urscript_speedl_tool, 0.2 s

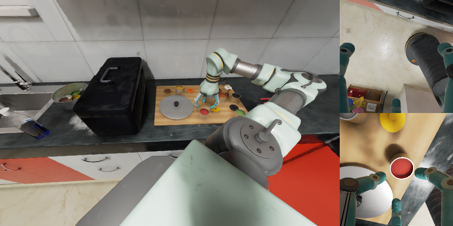R 194 437 463, 0 100 -1, -13 -1 -99, 60, tips 0 -28 147, 37 22 146, -37 21 147. L -498 111 110, 0 100 0, 67 0 74, 142, tips 0 82 147, 71 -41 147, -71 -41 147. Base. Head -48 48. Camera 548, 0 74 67, 100 0 0

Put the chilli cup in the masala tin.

speedl(in_tool([0.005, -0.003, 0.003, 0.00, 0.00, 0.00]), a=5) # right
rq_move(148) # right
set_thumb([0.000, 0.000, 0.000]) # right
set_index([0.000, 0.000, 0.000]) # right
set_middle([0.000, 0.000, 0.000]) # right
speedl(in_tool([0.000, 0.000, 0.000, 0.00, 0.00, 0.00]), a=5) # left
rq_move(0) # left
set_thumb([0.000, 0.000, 0.000]) # left
set_index([0.000, 0.000, 0.000]) # left
set_middle([0.000, 0.000, 0.000]) # left
set_base([0.000, 0.000, 0.00])
set_head([0.00, 0.00])
